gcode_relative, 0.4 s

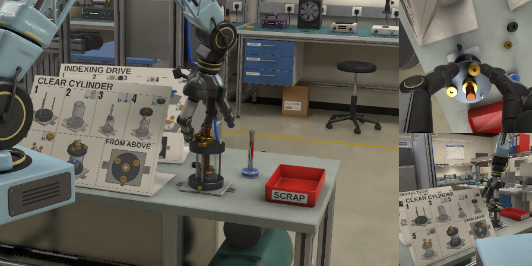R 687 34 151, -1 22 -97, 100 8 1, 35, tips 0 -23 175, 30 124 157, 0 36 181, -30 125 157. Camera -581 -1121 602, 72 65 -26, 67 -74 2

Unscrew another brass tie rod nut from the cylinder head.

G91 G1 X26.9 Y7.5 Z0.3 A-3.7 B-0.2 C-9.0 S18.2
M100 (middle) 0.0 -6.0 -1.4
